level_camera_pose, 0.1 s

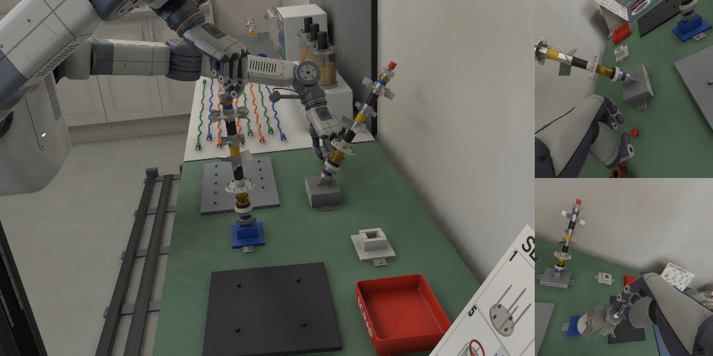R -92 288 984, 1 100 1, 93 -1 -37, 0, tips 15 52 118, 25 50 124, 3 48 123, -10 43 56, -22 42 51. L 99 571 1270, 0 100 0, -41 0 91, 9, tips 17 -30 107, 18 -64 108, 7 -43 74, -10 -40 66, -21 -39 59. Camera 612, -4 43 90, 100 9 0
R477572496501600501593499463000t500500500i500500500m500500500r500500500l500500500 L525643568500600500459500591009t500500500i500500500m500500500r500500500l500500500

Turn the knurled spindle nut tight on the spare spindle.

R477572496501600501593499463005t500479503i501514502m502516503r500498506l501499505 Lr500500499l500501501
